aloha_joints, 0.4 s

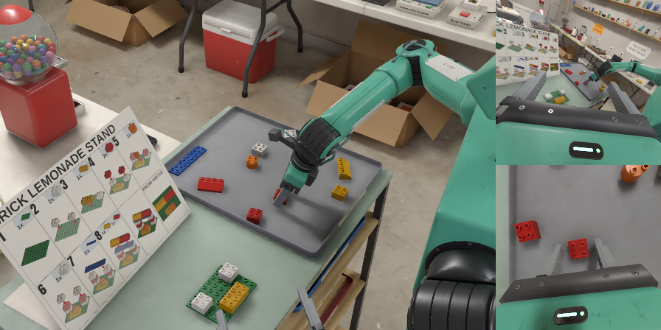R joints 72 51 -91 124 -128 75 68, 523 -186 25, 37 7 -93, 17 -99 0, 54. L joints -23 37 64 144 -57 67 -17, 326 341 328, 63 -77 -7, -75 -63 21, 110. Torso joints 585. Camera 118 803 1029, 34 -68 -65, -89 -46 1
[-0.403, 0.643, 1.111, 2.509, -0.987, 1.178, -0.291, 1.00, 1.252, 0.890, -1.581, 2.163, -2.241, 1.308, 1.190, 0.49, 0.585]

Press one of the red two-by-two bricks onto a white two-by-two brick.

[-0.403, 0.643, 1.111, 2.509, -0.987, 1.177, -0.291, 1.00, 1.253, 0.887, -1.580, 2.161, -2.238, 1.312, 1.189, 0.00, 0.585]
